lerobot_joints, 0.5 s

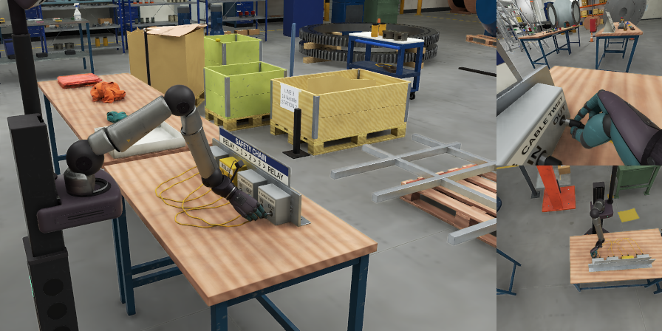R joints 15 61 18 99 55 -50 23, 648 -109 43, 66 6 -75, 9 -100 0, 4, tips 15 32 124, 16 57 125, 7 45 63, -10 43 56, -22 41 51. Torso joints 771. Base. Camera -192 -1612 915, 43 83 -37, 89 -46 0
{"j1.pos": 15.4, "j2.pos": 61.2, "j3.pos": 17.7, "j4.pos": 99.2, "j5.pos": 55.0, "j6.pos": -49.6, "j7.pos": 22.8, "grip.pos": 4, "thumb_x.pos": 14.8, "thumb_y.pos": 31.8, "thumb_z.pos": 123.8, "index_x.pos": 15.9, "index_y.pos": 56.6, "index_z.pos": 125.5, "middle_x.pos": 6.7, "middle_y.pos": 44.8, "middle_z.pos": 62.9, "ring_x.pos": -10.0, "ring_y.pos": 43.3, "ring_z.pos": 55.7, "little_x.pos": -21.7, "little_y.pos": 41.5, "little_z.pos": 51.0, "t1.pos": 770.9, "forward.pos": 0.0, "left.pos": 0.0, "turn_left.pos": 0.0}

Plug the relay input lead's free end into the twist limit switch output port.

{"j1.pos": 13.4, "j2.pos": 62.4, "j3.pos": 18.4, "j4.pos": 94.8, "j5.pos": 61.7, "j6.pos": -50.7, "j7.pos": 19.1, "grip.pos": 0, "thumb_x.pos": 19.9, "thumb_y.pos": 56.8, "thumb_z.pos": 113.8, "index_x.pos": 20.9, "index_y.pos": 31.6, "index_z.pos": 113.5, "middle_x.pos": 6.7, "middle_y.pos": 44.8, "middle_z.pos": 62.8, "ring_x.pos": -10.1, "ring_y.pos": 43.6, "ring_z.pos": 55.4, "little_x.pos": -21.0, "little_y.pos": 40.6, "little_z.pos": 51.8, "t1.pos": 770.9, "forward.pos": 0.1, "left.pos": 0.0, "turn_left.pos": 0.0}
